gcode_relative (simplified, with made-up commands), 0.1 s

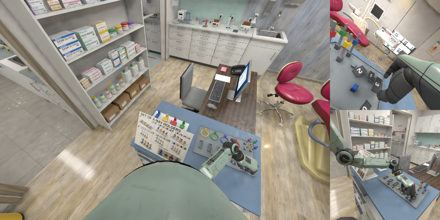R 338 -556 53, -12 -22 -97, -39 -88 25, 26, tips 19 25 149, 19 87 150, 8 53 90, -13 48 79. Base. Camera 107 2 943, 64 2 -77, 3 -100 0

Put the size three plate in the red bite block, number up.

G91 G1 X1.6 Y-2.6 Z-5.9 A0.3 B-0.2 C0.3 S26.3
